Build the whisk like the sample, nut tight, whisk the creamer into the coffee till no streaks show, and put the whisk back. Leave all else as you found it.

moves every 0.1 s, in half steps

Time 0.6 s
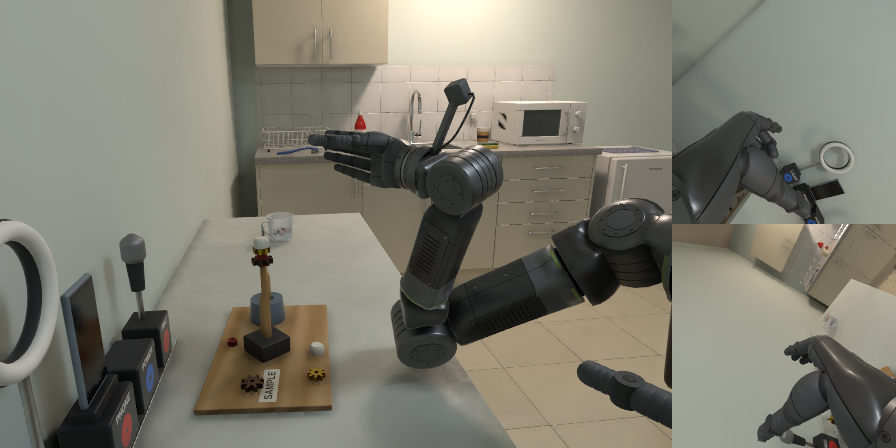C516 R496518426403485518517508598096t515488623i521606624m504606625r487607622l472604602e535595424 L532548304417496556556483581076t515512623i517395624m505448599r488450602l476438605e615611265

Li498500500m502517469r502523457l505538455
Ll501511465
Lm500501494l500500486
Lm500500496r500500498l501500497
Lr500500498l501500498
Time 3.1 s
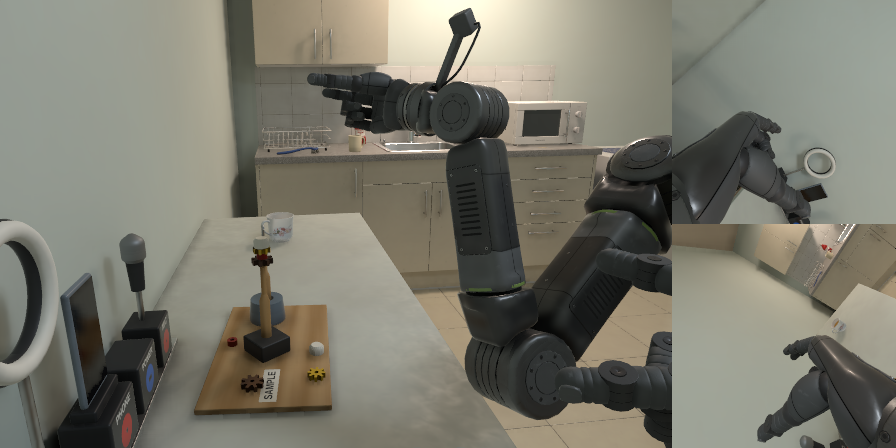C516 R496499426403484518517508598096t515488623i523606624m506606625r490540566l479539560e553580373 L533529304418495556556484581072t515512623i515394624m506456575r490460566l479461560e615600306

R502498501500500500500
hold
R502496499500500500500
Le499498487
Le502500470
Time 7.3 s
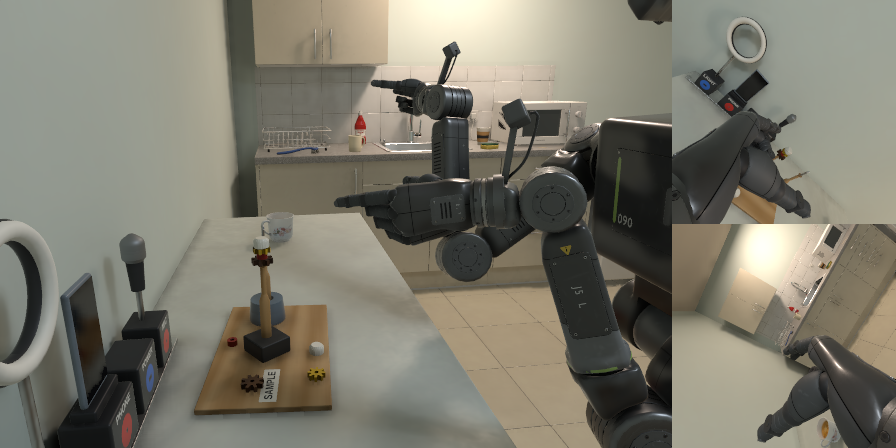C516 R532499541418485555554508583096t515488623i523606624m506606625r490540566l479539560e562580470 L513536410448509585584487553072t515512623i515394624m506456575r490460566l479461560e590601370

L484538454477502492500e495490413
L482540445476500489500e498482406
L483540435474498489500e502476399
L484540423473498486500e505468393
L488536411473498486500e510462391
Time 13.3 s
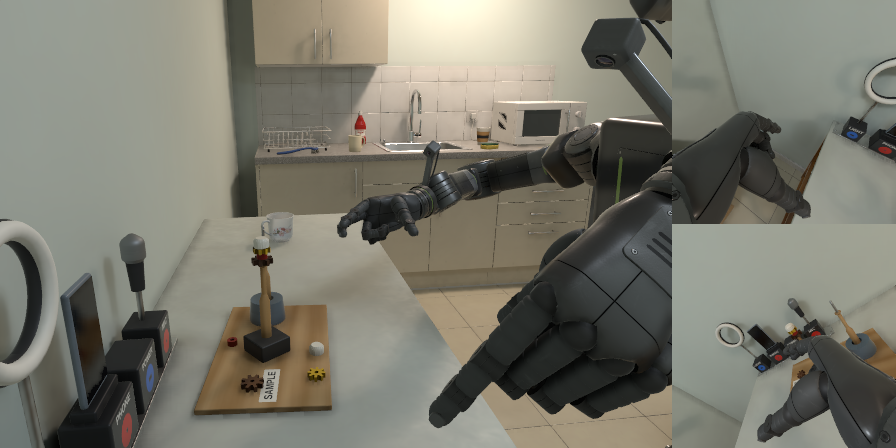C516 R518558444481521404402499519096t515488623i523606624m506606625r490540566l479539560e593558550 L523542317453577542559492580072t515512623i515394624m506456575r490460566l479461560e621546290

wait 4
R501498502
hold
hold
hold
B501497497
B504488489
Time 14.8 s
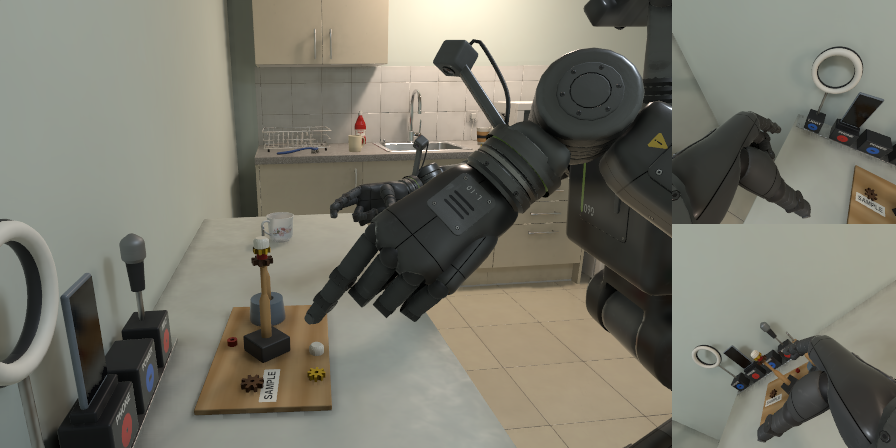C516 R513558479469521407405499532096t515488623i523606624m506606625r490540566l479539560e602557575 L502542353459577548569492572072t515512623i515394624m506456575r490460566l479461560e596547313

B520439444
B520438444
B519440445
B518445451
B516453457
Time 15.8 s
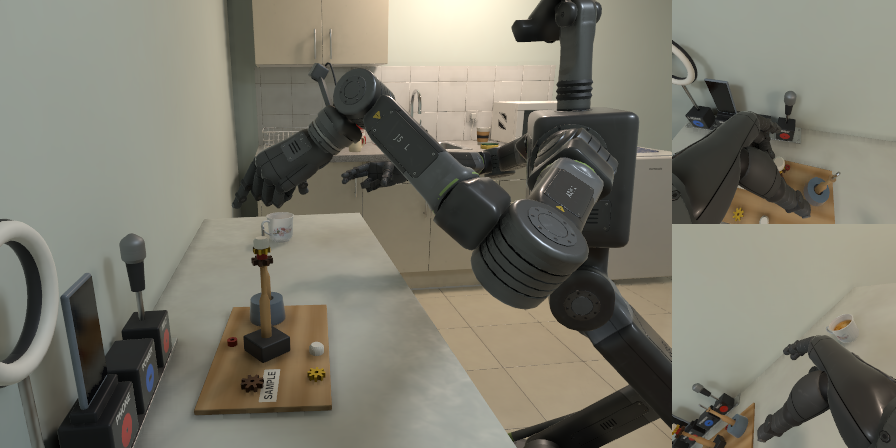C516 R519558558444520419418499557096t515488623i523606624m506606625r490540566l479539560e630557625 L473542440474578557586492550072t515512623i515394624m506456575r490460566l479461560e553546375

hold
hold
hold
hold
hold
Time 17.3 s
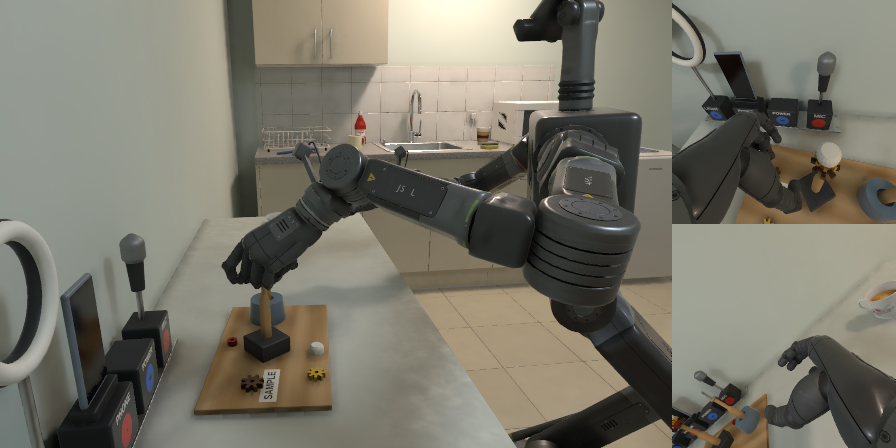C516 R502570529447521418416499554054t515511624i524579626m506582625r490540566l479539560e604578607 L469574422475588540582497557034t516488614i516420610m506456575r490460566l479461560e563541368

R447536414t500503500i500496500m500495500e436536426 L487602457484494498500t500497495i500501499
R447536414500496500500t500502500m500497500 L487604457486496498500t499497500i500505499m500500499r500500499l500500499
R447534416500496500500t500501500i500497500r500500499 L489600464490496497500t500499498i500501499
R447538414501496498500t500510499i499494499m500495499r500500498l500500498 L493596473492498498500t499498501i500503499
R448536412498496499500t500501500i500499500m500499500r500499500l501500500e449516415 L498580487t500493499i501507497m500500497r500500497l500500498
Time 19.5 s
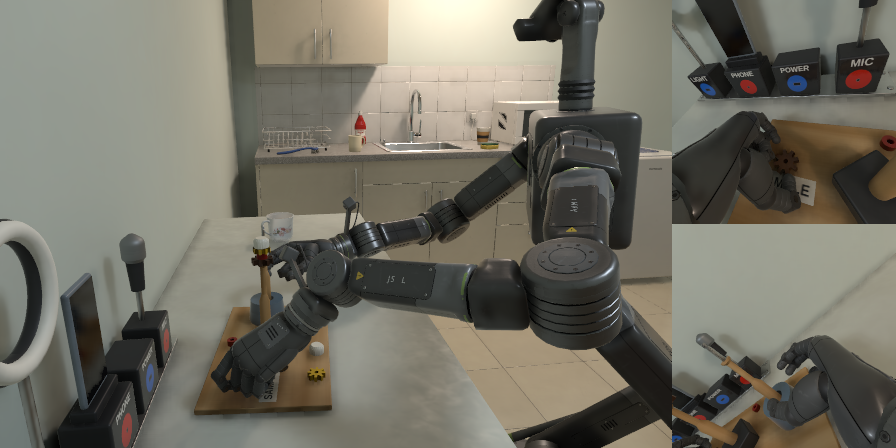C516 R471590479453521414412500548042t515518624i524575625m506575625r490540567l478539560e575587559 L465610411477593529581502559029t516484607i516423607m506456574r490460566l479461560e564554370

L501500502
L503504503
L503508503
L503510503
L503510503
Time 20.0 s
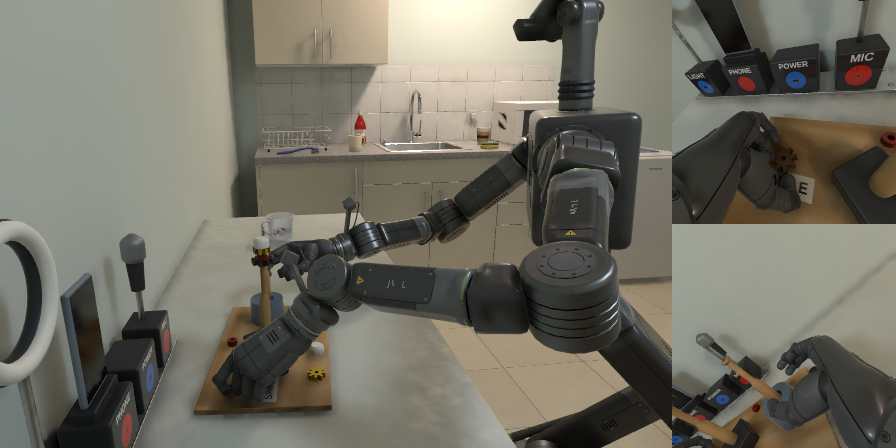C516 R471590479453521414412500548042t515518624i524575625m506575625r490540567l478539560e575587559 L466612411477593529581502559029t516484607i516423607m506456574r490460566l479461560e564556371

L503508503
L502496501
Lt500501500
hold
L501498502
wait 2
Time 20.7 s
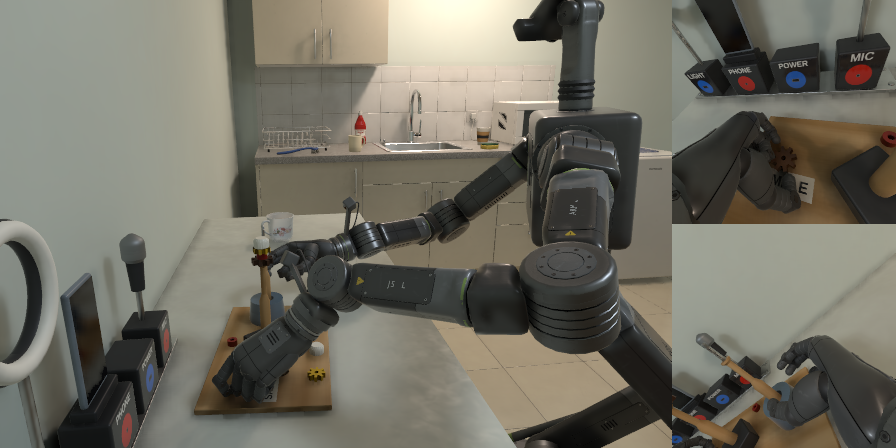C516 R471590479453521414412500548042t515518624i524575625m506575625r490540567l478539560e575587559 L466612411477593529581502559029t516484607i516423607m506456574r490460566l479461560e564556371

Lt500497500i500503501
Lt501495500i501505501
Li501505500
Lt501496500i501505500
Li500505500
Li500505500
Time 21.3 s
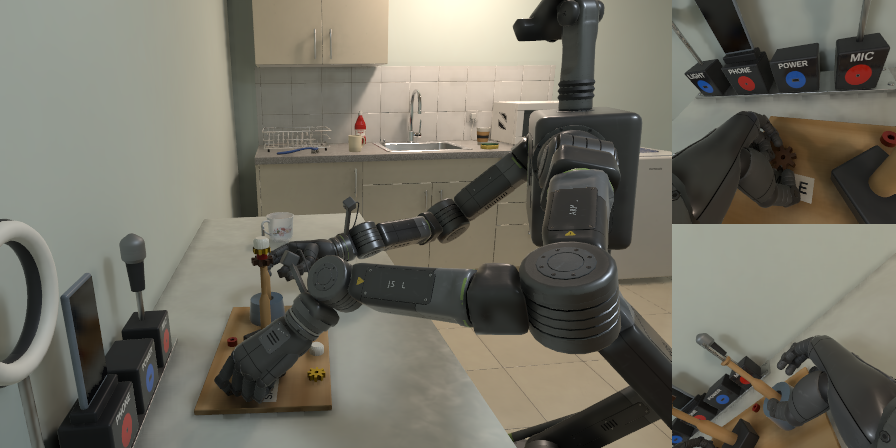C516 R471590479453521414412500548042t515518624i524575625m506575625r490540567l478539560e575587559 L466612411477593529581502559020t517478607i517430608m506456574r490460566l479461560e564556371

Lt500503499i500501499
Lt500498499i501503498m500500499r500500499l500500499
Lt500494498i501506497m500500497r500500497l500500497
Lt500491498i501508497l501500497
L502492501m500500497r500500497
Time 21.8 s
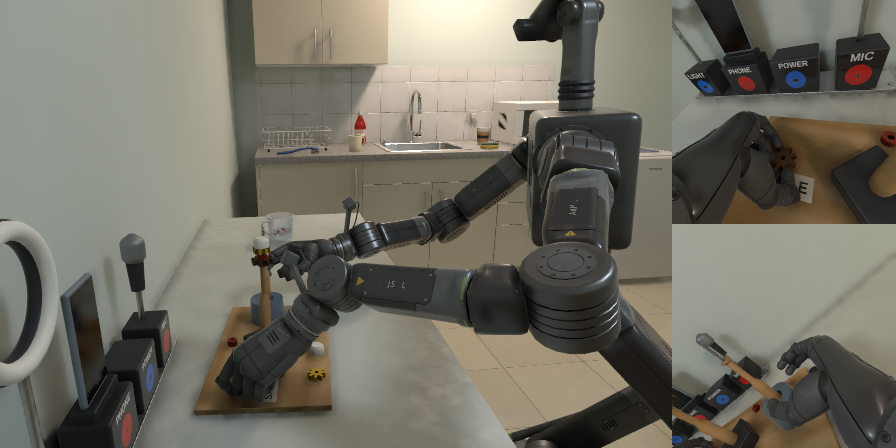C516 R471590479453521414412500548042t515518624i524575625m506575625r490540567l478539560e575587559 L466612411477593529581502559019t517478606i517432607m506456572r490460564l479461557e564556371

L501476502t501491497i502510497m500500497r500500497l501499498
L503454503m500500497l501500498
L504430507t500491497m500500497r500500497l500500498
L505414512m500500497r500500497l500500498
L505398518
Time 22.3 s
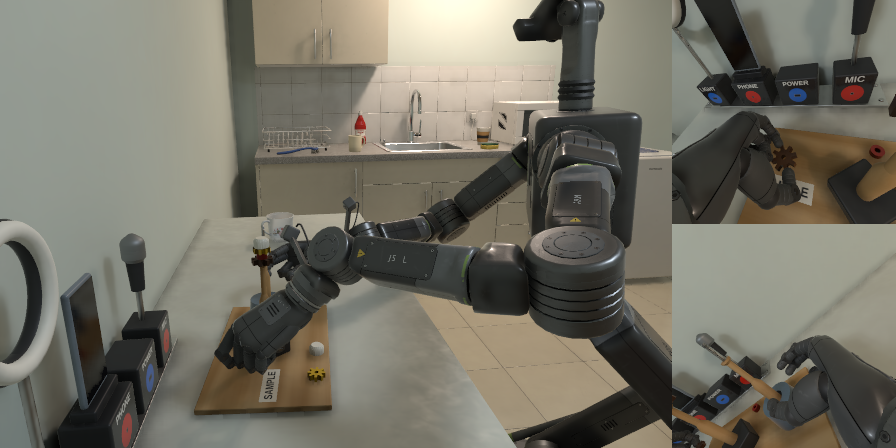C516 R471590479453521414412500548042t515518624i524575625m506575625r490540567l478539560e575587559 L466599412476593529580502559018t518477607i518431608m506456567r490460560l479460554e563549369

L504384522m500500497r500499498l500499498
L506376523
L505380526
L505382535m500499498r500499498l500499499
L503388547
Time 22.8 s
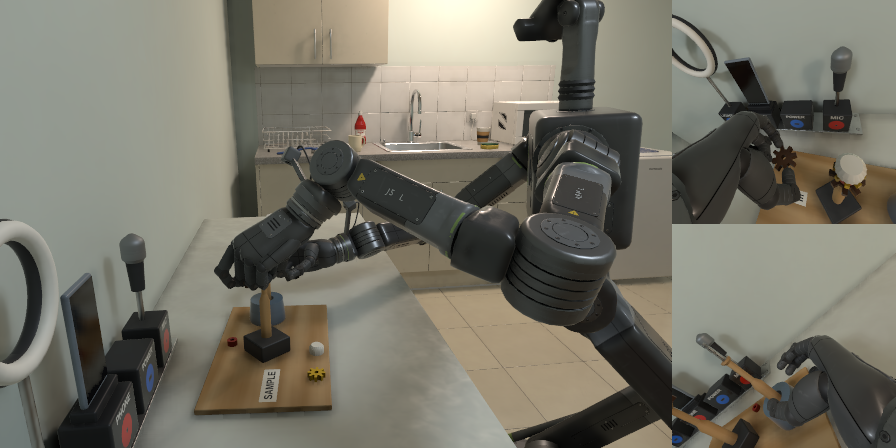C516 R471590479453521414412500548042t515518624i524575625m506575625r490540567l478539560e575587559 L467569419476593529580502559018t517477607i518431608m506456564r490459557l478459552e558548372

L502402567500504500500
L499422585500508500500r499498499l500499499
L496450601500518500500
L493476612500524500500
L492494616500528500500
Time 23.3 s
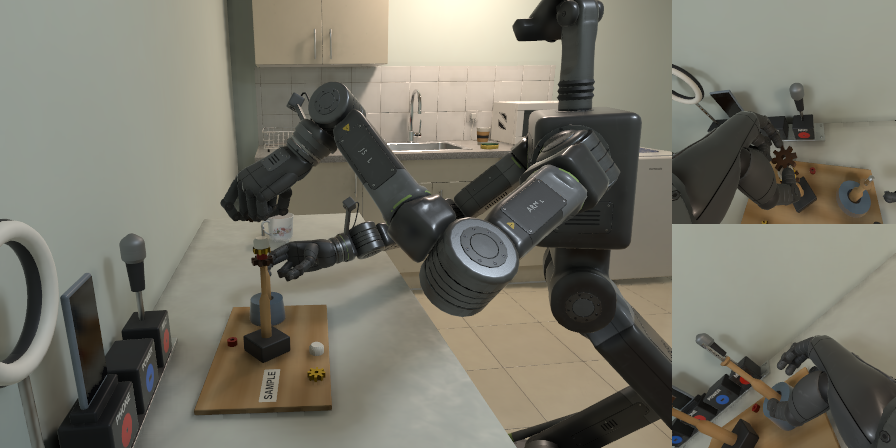C516 R471590479453521414412500548042t515518624i524575625m506575625r490540567l478539560e575587559 L466552442480593532587502550019t517477607i518431608m506455563r490457556l478458551e538554389

L493506614500532500500e459512557
L494516602502532501500e473512544
L496524588502530501500
L499532562501526502500
L500536537499518502500
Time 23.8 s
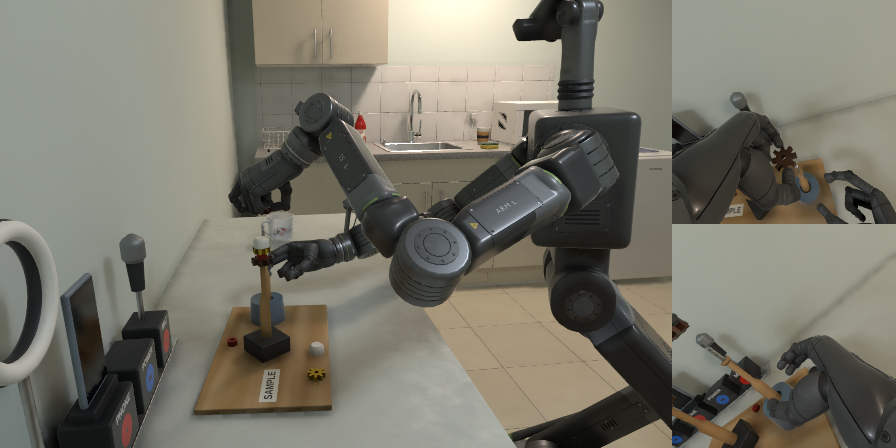C516 R471590479453521414412500548042t515518624i524575625m506575625r490540567l478539560e575587559 L465557466489593536597502525019t517477607i518431608m506455563r490457556l478458551e531558401

L501524517500510500500
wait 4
L503496503
hold
hold
L504498501
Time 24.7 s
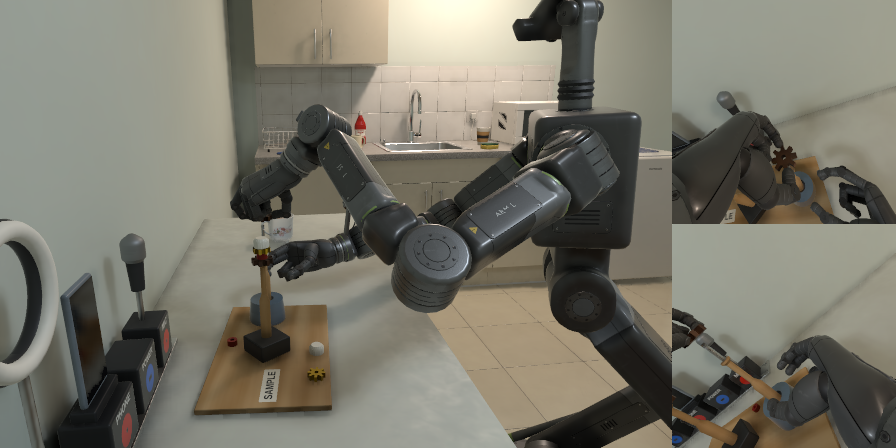C516 R471590479453521414412500548042t515518624i524575625m506575625r490540567l478539560e575587559 L465560469491593536598501521019t517477607i518431608m506455563r490457556l478458551e532559402

L504500501
L502504499498500499500
L501508498499500498500
L502510499
L504508501
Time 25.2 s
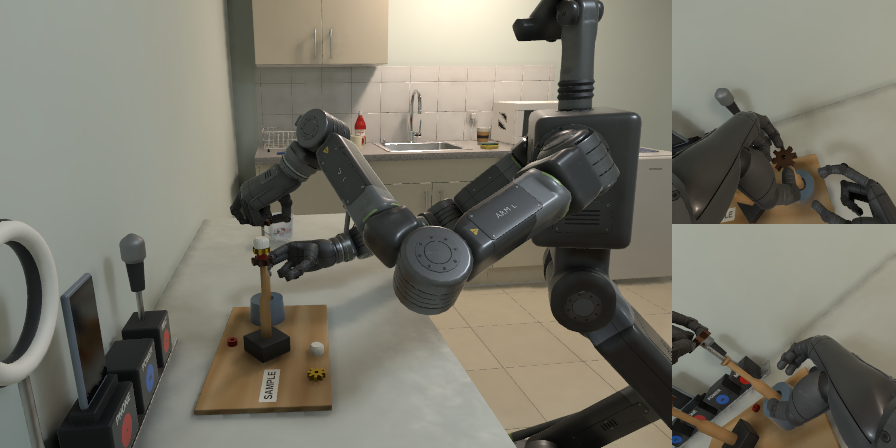C516 R471590479453521414412500548042t515518624i524575625m506575625r490540567l478539560e575587559 L465563468492593536598500520019t517477607i518431608m506455563r490457556l478458551e532560401

L504506501
L502508501
L502510501
L502510501
L504508501
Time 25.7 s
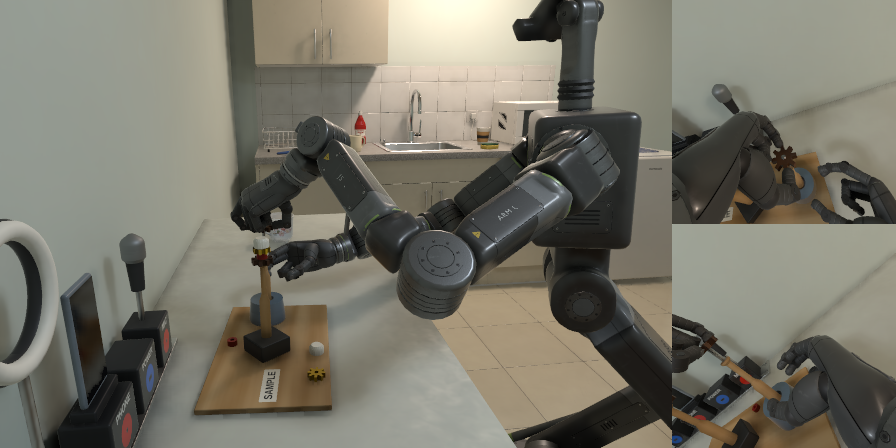C516 R471590479453521414412500548042t515518624i524575625m506575625r490540567l478539560e575587559 L465566468492593536598500520019t517477607i518431608m506455563r490457556l478458551e533561401

L504508501
L501508502
L501510502
L504510501
L504510501
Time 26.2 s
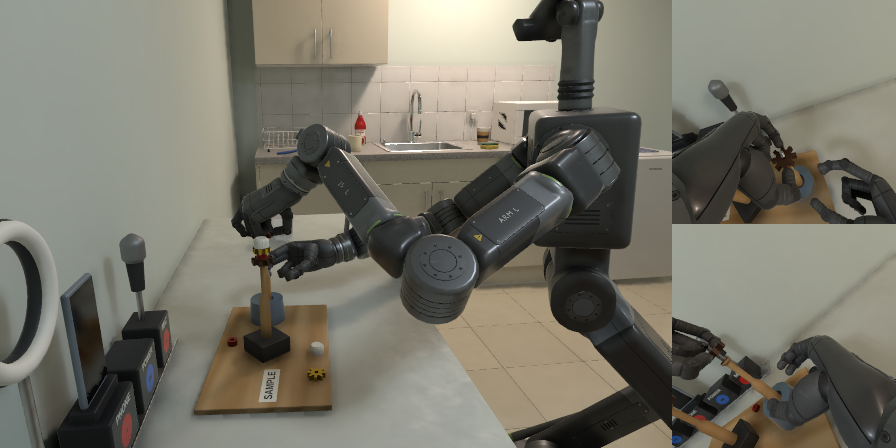C516 R471590479453521414412500548042t515518624i524575625m506575625r490540567l478539560e575587559 L465569468492593536598500520019t517477607i518431608m506455563r490457556l478458551e534563400

L502508501
L502508501
L502508501
L504508501
L504506501
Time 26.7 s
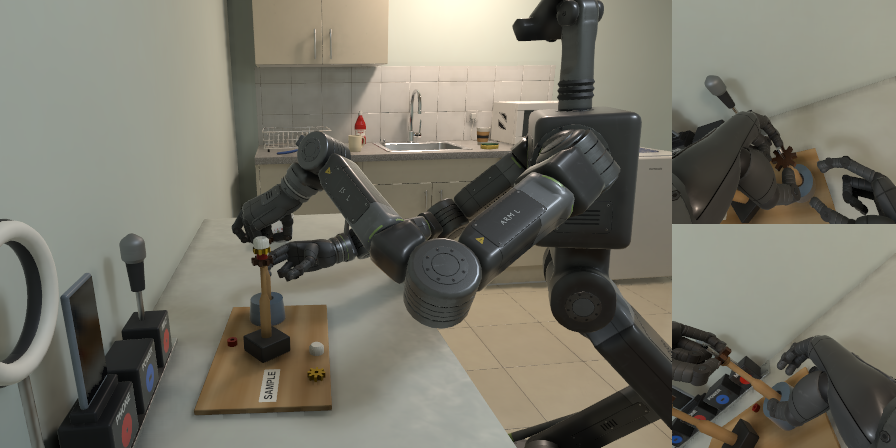C516 R471590479453521414412500548042t515518624i524575625m506575625r490540567l478539560e575587559 L465572468492593536598500520019t517477607i518431608m506455563r490457556l478458551e535564400

hold
hold
L501496502500504500500t499493498i501509497
L501496502500506500500t500497499i501504499
L502496501499508502500t500501500i500499500
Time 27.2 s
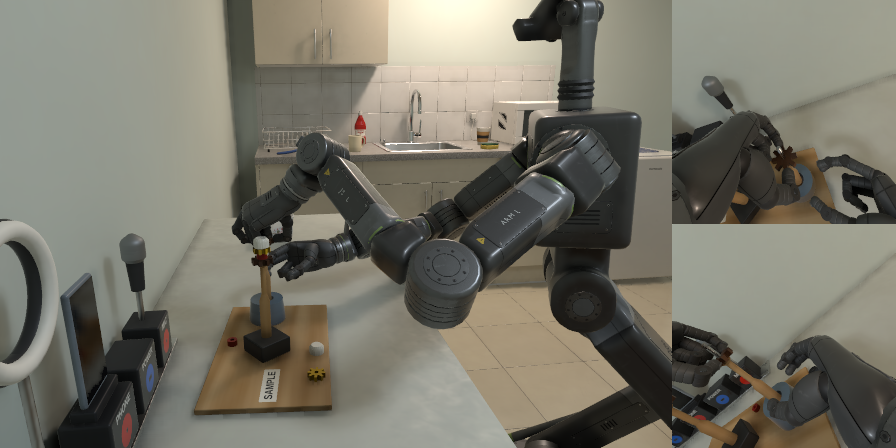C516 R471590479453521414412500548042t515518624i524575625m506575625r490540567l478539560e575587559 L465572468493593536598500518019t517477607i518431608m506455563r490457556l478458551e535564399

L502492501499508502500
L502472501t500502500i500498500
L502450501500504500500t500503500i500498500
L497442497497512503500t499505500i499495499m500500501
L486448492491524508500i499495500m500501505r500501502l500500503
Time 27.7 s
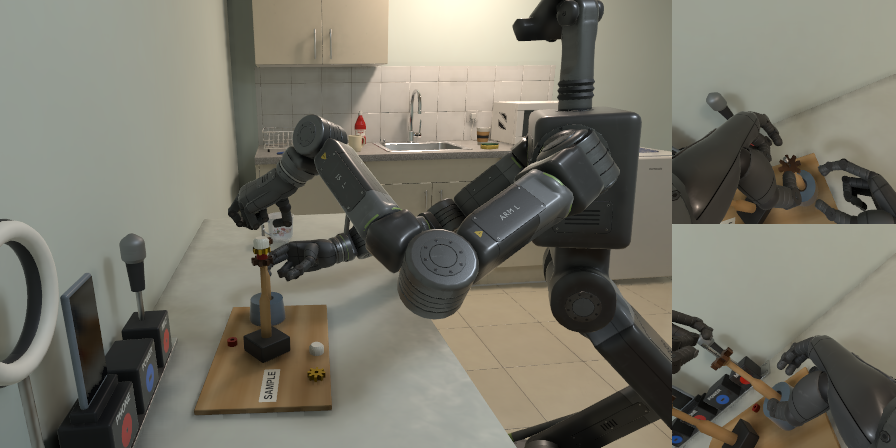C516 R471590479453521414412500548042t515518624i524575625m506575625r490540567l478539560e575587559 L464563467494594535600503509026t517482607i517426608m506455563r490457556l478458551e534561400

L472454482486542513500i499496500m500502507r500502506l500501504
L462462473483558516500m500502508r500501505l501503506
L451480459482566520500m500500506r501503504l501502503
L445502451481568522500m500499504r501502504l500500502
L444526447481568522500r500501503l500500502
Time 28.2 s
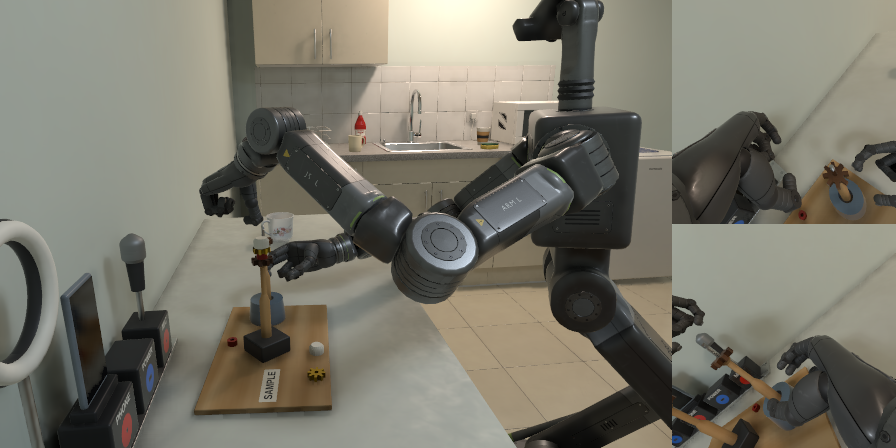C516 R471590479453521414412500548042t515518624i524575625m506575625r490540567l478539560e575587559 L451559457495597523588515455028t516483607i517424608m506456573r491461563l478460557e532555398

L448546448481568522500
L465564455479568521500m500500501r500499502l501501503
L483574464479570523500l501500501
L503584474479572523500l501500501
L518592482479572523500
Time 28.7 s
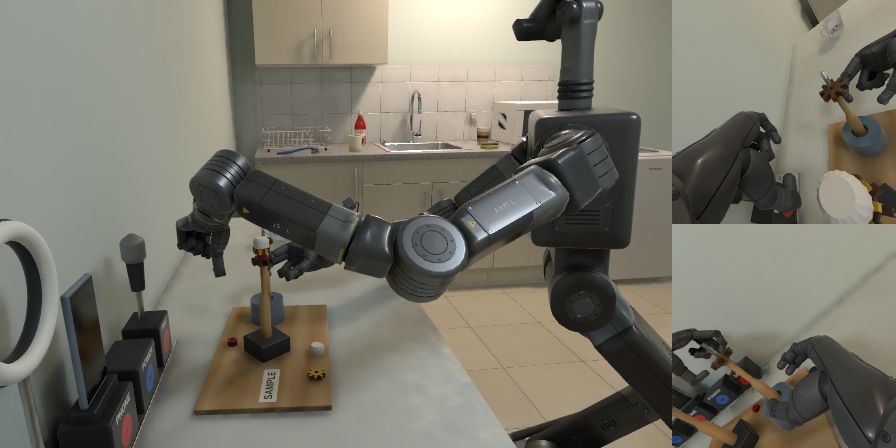C516 R471590479453521414412500548042t515518624i524575625m506575625r490540567l478539560e575587559 L445578447487599511541516410028t516483607i517424608m506456574r491460566l479460559e530556402

L527596487479570523500l500501500
L530596488479568521500
L528594489482562518500
L523584492485550515500
L516570496491530510500
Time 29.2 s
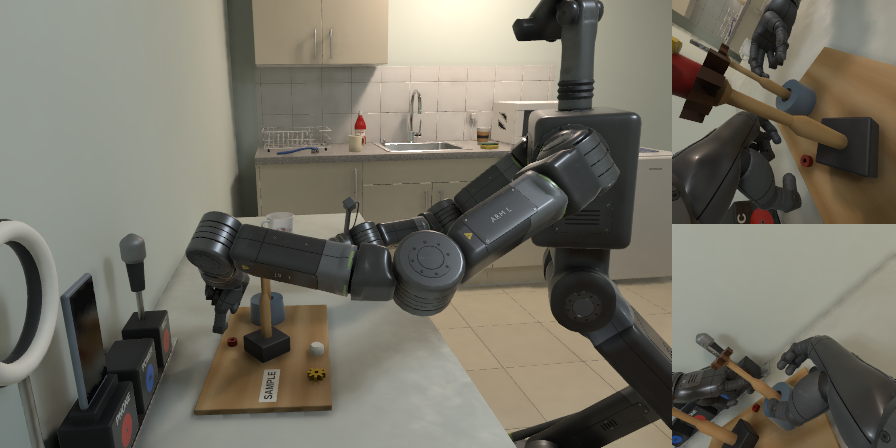C516 R471590479453521414412500548042t515518624i524575625m506575625r490540567l478539560e575587559 L451603443475597506488503401028t516483607i517424608m506456574r491460566l479461559e531563405

L508552500
L504528501
L502506501
hold
hold
L502498501t500494500i500505500
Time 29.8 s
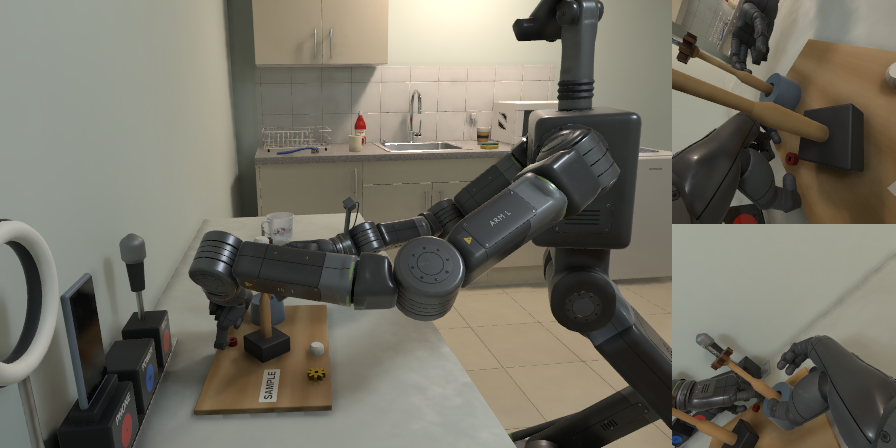C516 R471590479453521414412500548042t515518624i524575625m506575625r490540567l478539560e575587559 L451608443474596506486503401028t516483607i517424608m506456574r491460566l479461559e532565406

L500502500
L498506501i500505500
L499508502i501504500
L502508501
L502508501t500501500
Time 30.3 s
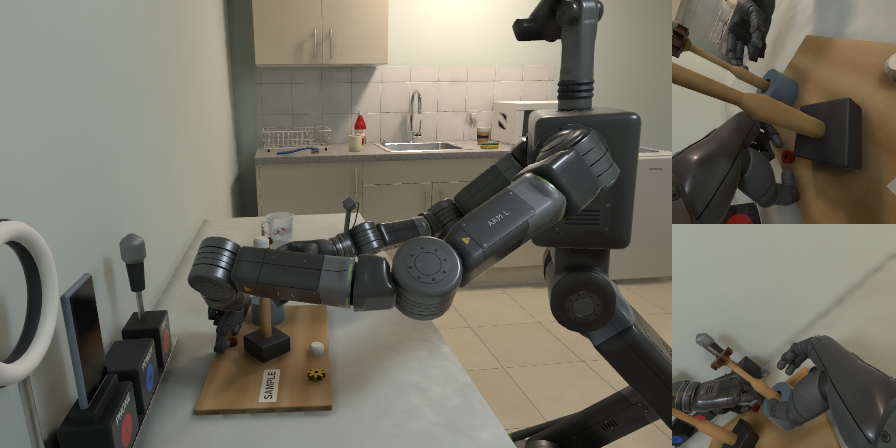C516 R471590479453521414412500548042t515518624i524575625m506575625r490540567l478539560e575587559 L450611443474596506486503401018t516477607i517431608m506456574r491460566l479461559e531565407

L502508501t500500499i500503499
L503506503t501499500i499500500
L504502501t501498499i500502499
L502496501t501498500i500499500
Li500499500
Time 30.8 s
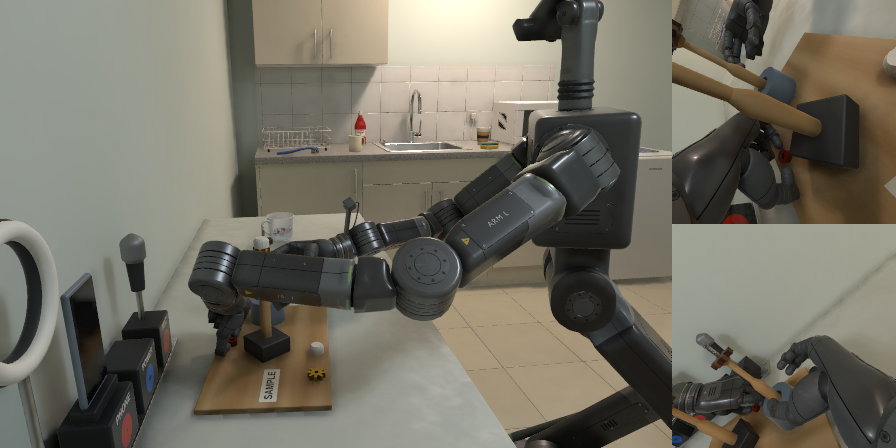C516 R471590479453521414412500548042t515518624i524575625m506575625r490540567l478539560e575587559 L450612443475596506486503401016t517476606i517432607m506456574r491460566l479461559e531566408

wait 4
L504498501t500498500i500501500
Lt500495500i500505500
hold
Li500505500
Li500505500
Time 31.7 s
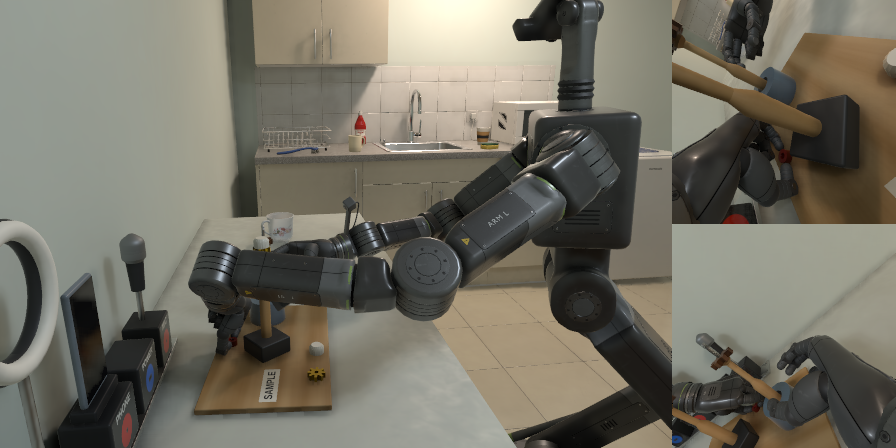C516 R471590479453521414412500548042t515518624i524575625m506575625r490540567l478539560e575587559 L450612443474596506486503401009t517470606i518436608m506456574r491460566l479461559e531566408

Lt500498500
Lt500498500i500505500
Lt500497500i500505500
Lt500500499i500501499
Lt501497498i501503498m500500498r500500499l500499499
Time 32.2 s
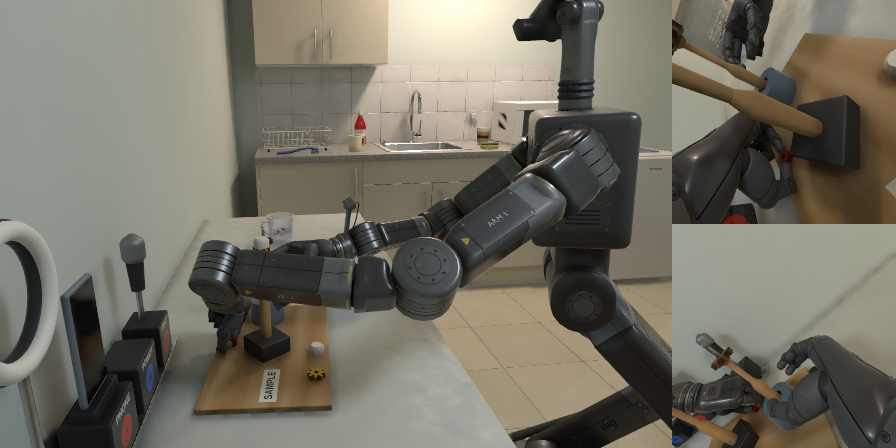C516 R471590479453521414412500548042t515518624i524575625m506575625r490540567l478539560e575587559 L450612443475596506486503401006t517469606i518440608m506456574r491460566l479461559e531566408

L502498501t501493496i501506496m500500497r500500497l501500497
Lt501492496i501508496m500500497l501500497
Lt501492497i502509497m500500497r500500497l501500497
L503478503t501492497m500500497r499500497l500500498
L501454502m500500497l500500498
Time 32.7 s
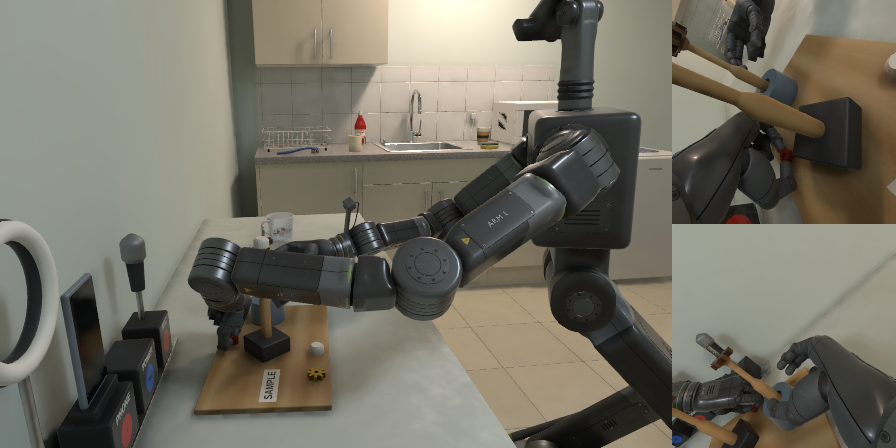C516 R471590479453521414412500548042t515518624i524575625m506575625r490540567l478539560e575587559 L450610443475596506486503401004t518467606i519441608m506456569r490460561l479461555e531566408

L495424503500490500500i501509495m500500497r500500497l500500498
L490404507500480500500
L487384511498470499500m500500497r500499497l500499498
L485374517500464500500
L497370526500458500500m500500497l500499498
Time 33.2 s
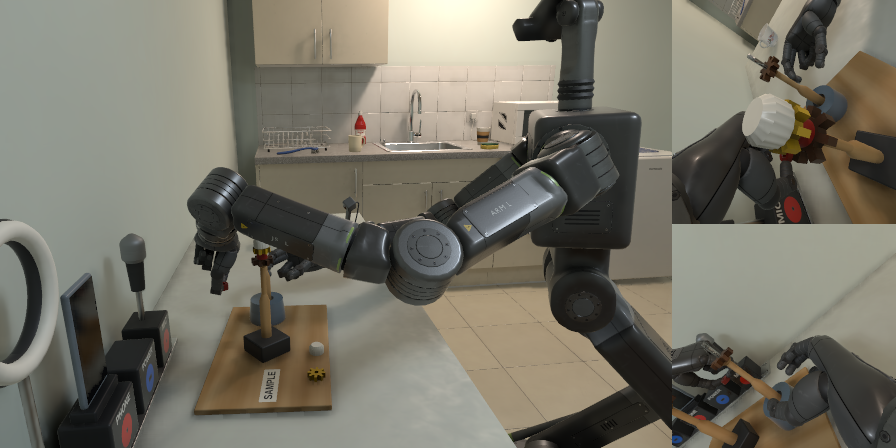C516 R471590479453521414412500548042t515518624i524575625m506575625r490540567l478539560e575587559 L447582446474597500509502400004t518467606i519441608m506456565r490459558l479460552e530558405

L512374539500452500500
L536388556500450500500m500499498r500499499l500499499
L555404570500448500500
L563430572500452500500
L560456567502460501500r499499499l500499500e495492503
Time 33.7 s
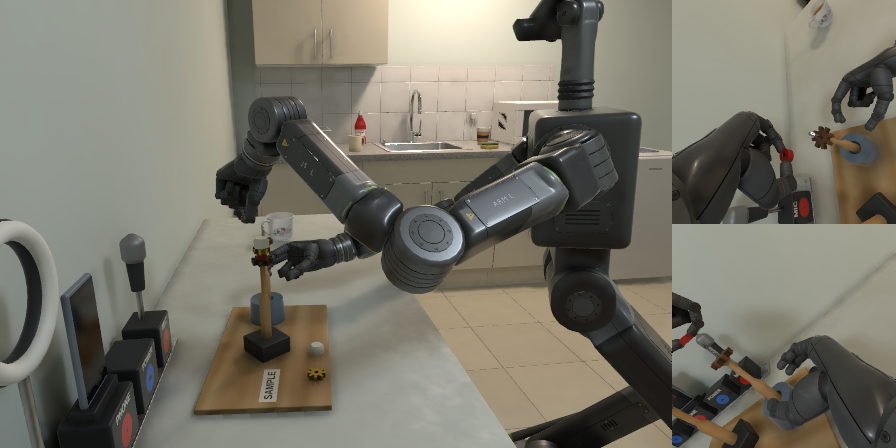C516 R471590479453521414412500548042t515518624i524575625m506575625r490540567l478539560e575587559 L458558461476596488551502414004t518467606i519441608m506455563r490458557l478459551e529553403

L549492553502474501500
L536518535501486498500
L521522521501494498500
hold
hold
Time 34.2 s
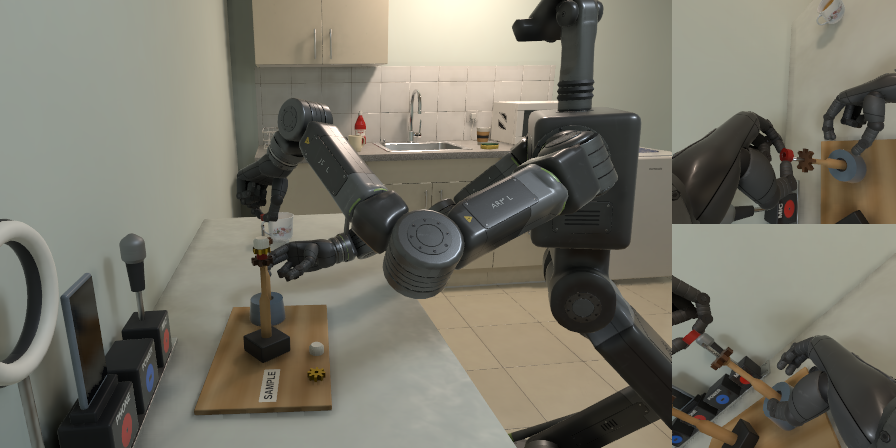C516 R471590479453521414412500548042t515518624i524575625m506575625r490540567l478539560e575587559 L464561467478596486559502419004t518467606i519441608m506455563r489458556l478458551e529555403

hold
L502498501
L498502499501500498500
L495504496503500497500
L495504496
L499506498
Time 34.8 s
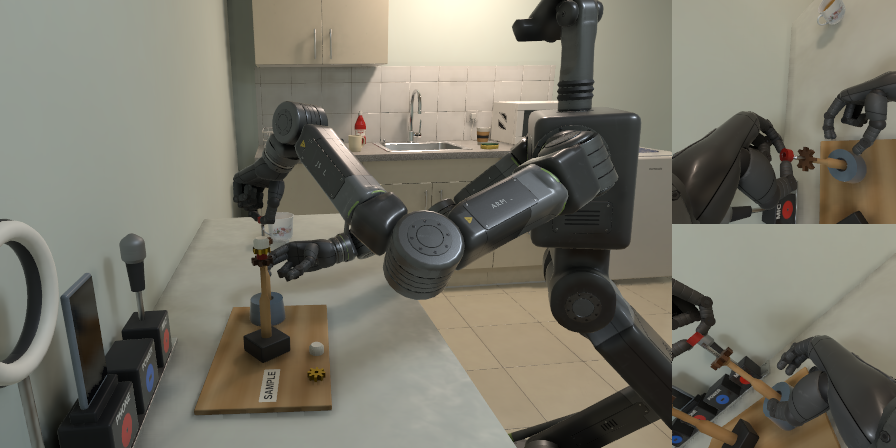C516 R471590479453521414412500548042t515518624i524575625m506575625r490540567l478539560e575587559 L463562466479597488559502419004t518467606i519441608m506455563r489458556l478458551e529555403

L502508501
L504510501
L504510501
L501510502
L501508502
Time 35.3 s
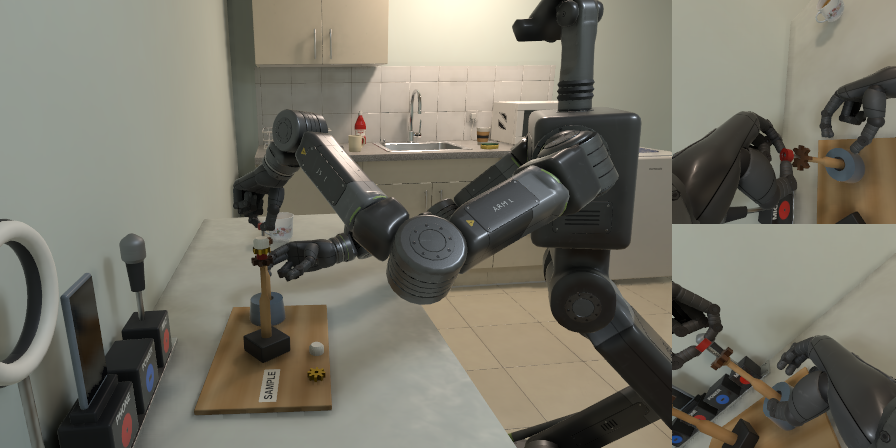C516 R471590479453521414412500548042t515518624i524575625m506575625r490540567l478539560e575587559 L463565466479597488559502419004t518467606i519441608m506455563r489458556l478458551e530556402

L503508503
L504508501
L504510501
L502510501
L502508501
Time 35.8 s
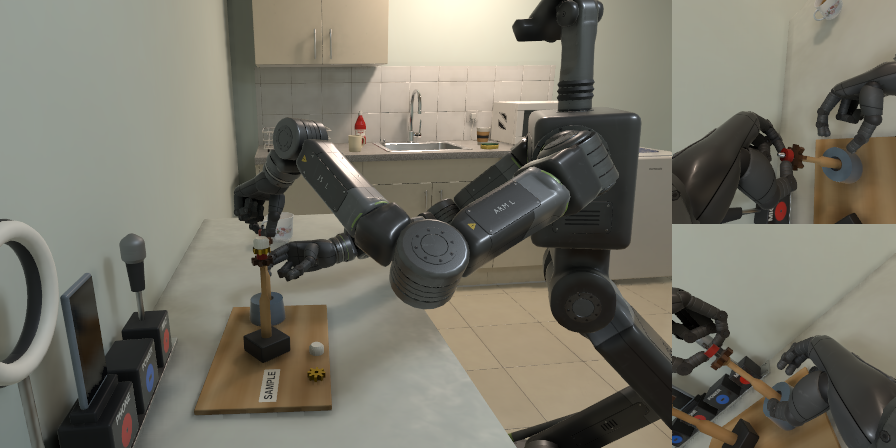C516 R471590479453521414412500548042t515518624i524575625m506575625r490540567l478539560e575587559 L463568466479597488559503419004t518467606i519441608m506455563r489458556l478458551e531558402

L502508501
L504506501
hold
hold
hold
L501498502500502500500t500496498i501505497
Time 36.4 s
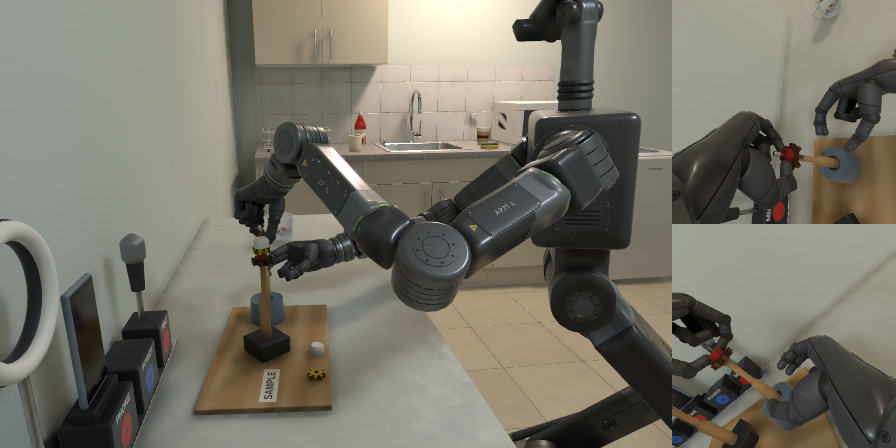C516 R471590479453521414412500548042t515518624i524575625m506575625r490540567l478539560e575587559 L463570466479597488559502419004t518467606i519441608m506455563r489458556l478458551e532559401

L501498502500506500500t501500500i500501500
L501496502500508500500t500501500i500499500
L502492501500508500500t500502500i500498500
L504474501t500503501i500498500
L507454498499502502500t500504501i500498500
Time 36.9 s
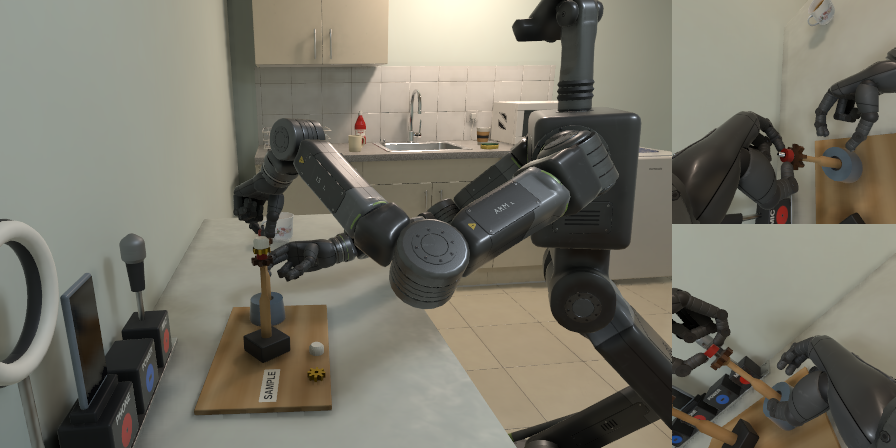C516 R471590479453521414412500548042t515518624i524575625m506575625r490540567l478539560e575587559 L463567466479597489555502416008t518470607i518438608m506455563r489458556l478458551e531558402

L516448488495504509500t499508500i499491499m500501504r500500503l501502502
L527456470489508518500t498509499i498488499m500501506r500501504l500501503
L545476444485510523500t498508500m500500506r501503504l501502505
L560496421484510527500t499504499i499495500m500500506r500501505l500501504
L569514409485508523500t500501500m500500506r500500504
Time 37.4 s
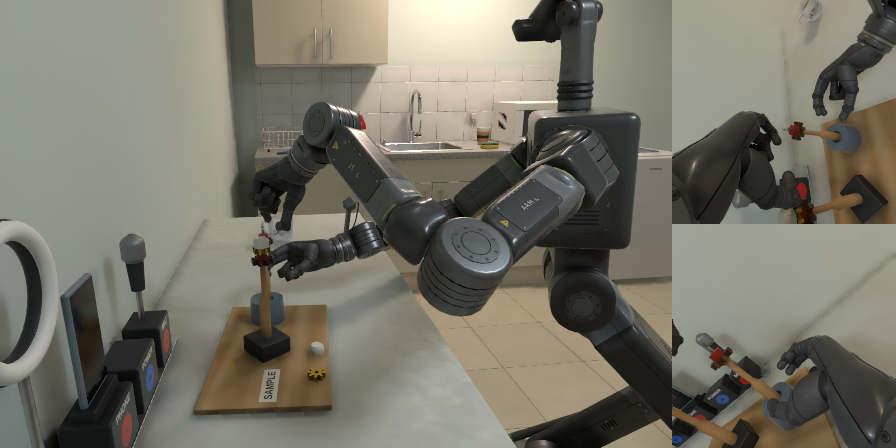C516 R471590479453521414412500548042t515518624i524575625m506575625r490540567l478539560e575587559 L472560452460590481548503412024t516481606i517426607m506456571r490460562l478460556e539554388

L570526406489506516500r500499503l500500502
L561542411493504509500r500500502
L548552424r500500502l501500502
L539570430e601342452
L532588432
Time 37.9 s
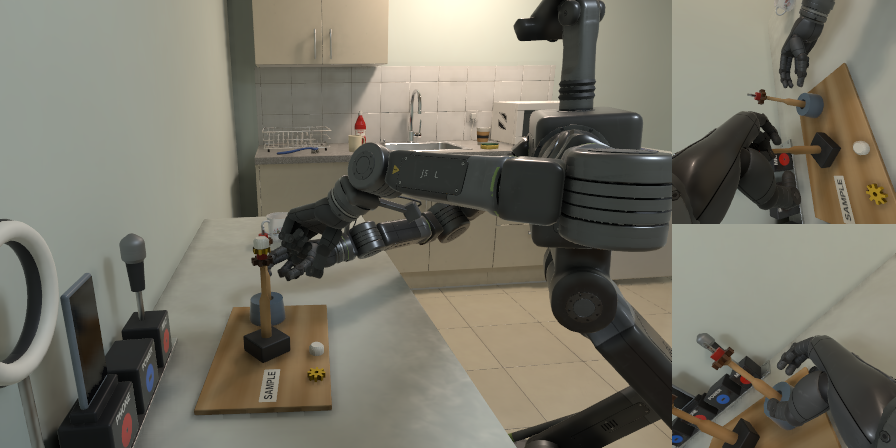C516 R471590479453521414412500548042t515518624i524575625m506575625r490540567l478539560e575587559 L485575431454586478546502411024t517480607i516426607m506456574r490459565l479460559e569527365

L523600434r500500501l500501501
L517608438
L513602448
L511590462
L508574477500502500500
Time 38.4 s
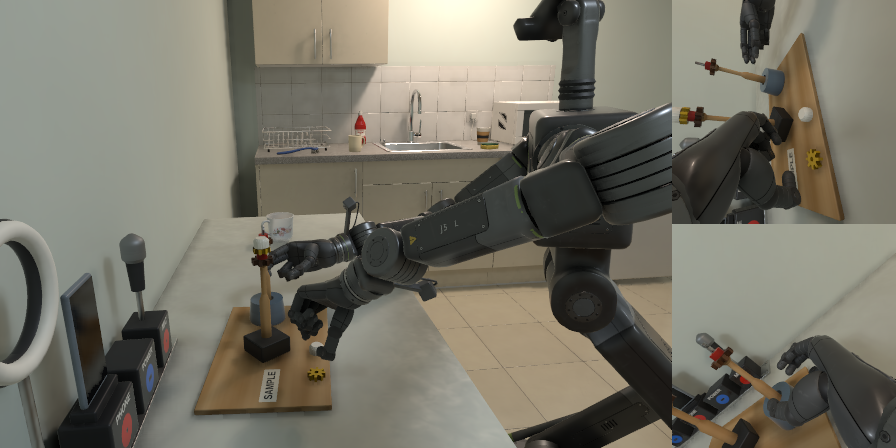C516 R471590479453521414412500548042t515518624i524575625m506575625r490540567l478539560e575587559 L489601417455587479545502411024t517480607i517426607m506456574r490460566l478461560e573519364

L504556493
L502536501
L501516502
hold
hold
hold
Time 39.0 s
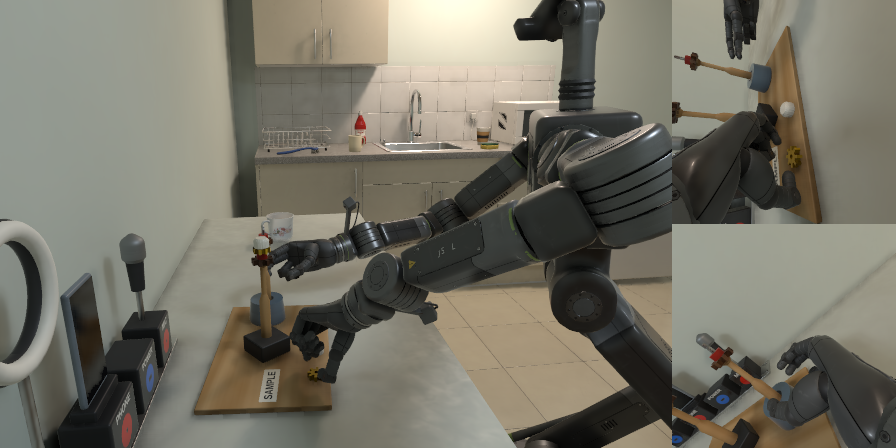C516 R471590479453521414412500548042t515518624i524575625m506575625r490540567l478539560e575587559 L489608416455587479545502411024t517480607i517426607m506456574r490460566l478461560e572524364

L501500502
L501504502
L502508501
L502510501
L501510502
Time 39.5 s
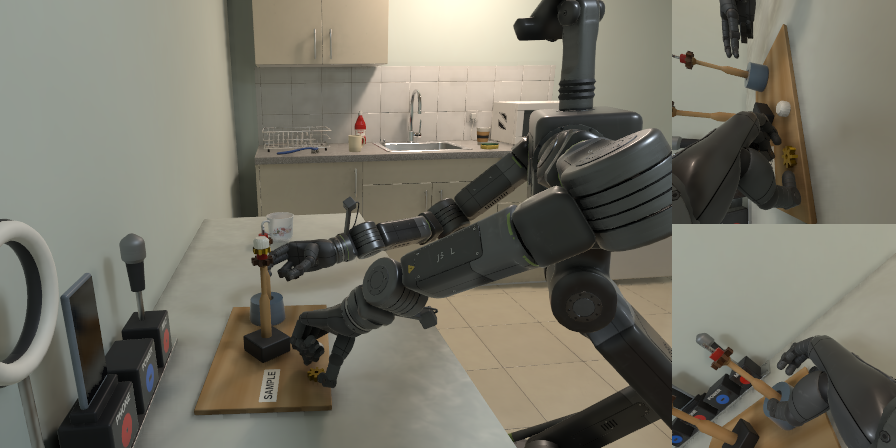C516 R471590479453521414412500548042t515518624i524575625m506575625r490540567l478539560e575587559 L489610416455587479545502411024t517480607i516426607m506456574r490460566l478461560e571525364

L501508502
L501508502
hold
L502498501
hold
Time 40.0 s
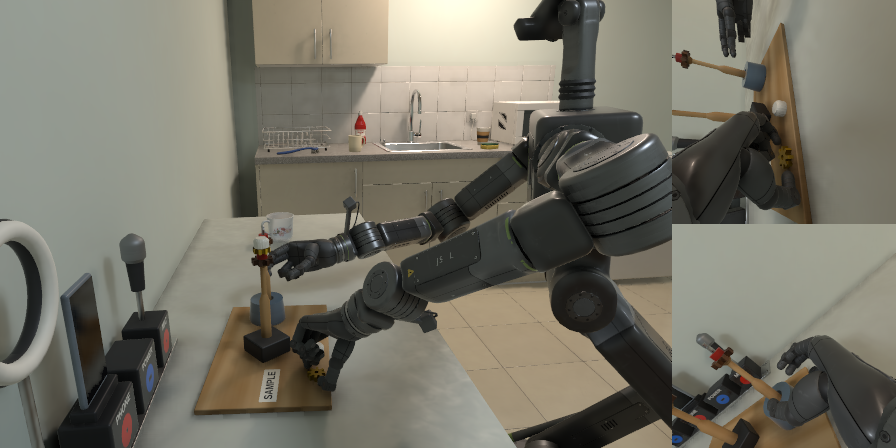C516 R471590479453521414412500548042t515518624i524575625m506575625r490540567l478539560e575587559 L489612416455587479545502411024t516480606i517426607m506456574r490460566l478461560e571526364

Lt501501500
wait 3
Lt500500501i500501500
Lt500496500i500505500
hold
L501498502i501505500
Li500505500
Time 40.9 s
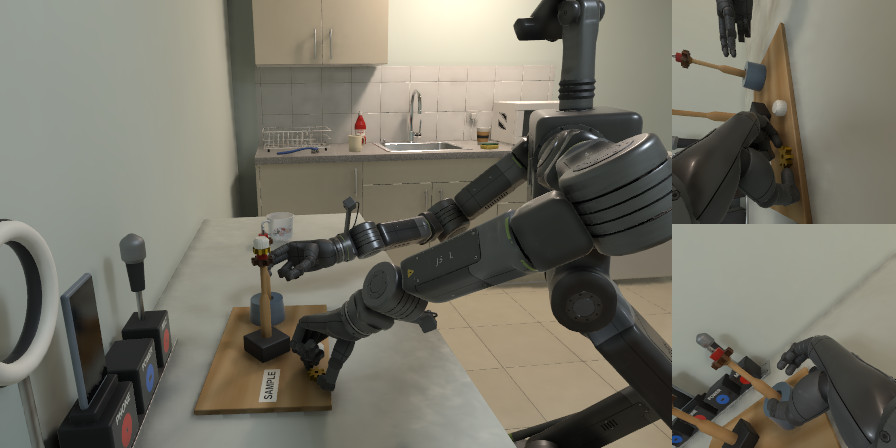C516 R471590479453521414412500548042t515518624i524575625m506575625r490540567l478539560e575587559 L489612416455587479545502411018t516477606i517431607m506456574r490460566l478461560e571526364

Lt501497500i501505500
Li501505500
Lt501497500i501505500
Lt500499499i500502499r500500499
Lt500495498i501505497m500500497r500500497l501499498
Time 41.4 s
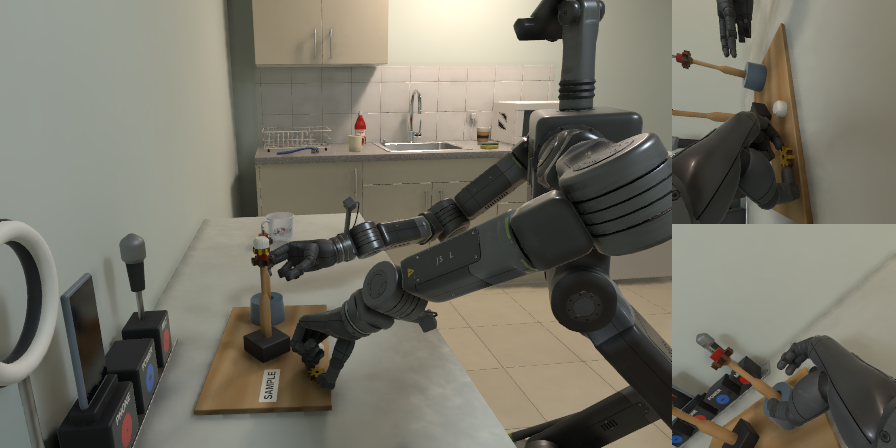C516 R471590479453521414412500548042t515518624i524575625m506575625r490540567l478539560e575587559 L489612416455587479545502411014t517475606i518435608m506456574r490460566l478461560e571526364

L502498501t500492497i501508496
L501482502m500500497r500500497l501499497
L501462502t500491498i501510497m500500497r500500497
L501442511500498500500m500500497l501500498
L501426519i502510496m500500497r500500497l500500498
